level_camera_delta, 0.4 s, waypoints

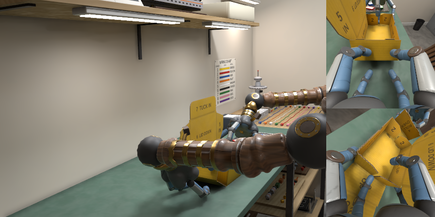R 265 422 1365, -46 64 -61, -81 -2 59, 153, tips 0 -93 180, 50 0 179, -1 80 178, -37 -6 179. L 100 416 1102, 49 52 70, 79 -60 -11, 80, tips 0 50 178, 51 1 179, 0 -50 179, -49 0 179. Base. Camera 472, -1 17 99, 100 3 0

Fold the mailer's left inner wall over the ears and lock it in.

R500504498499500502485t500504501i500500500m500492500r489501503 L526485537500500500499t500500500i501499501m500501500r500500500 B500500500
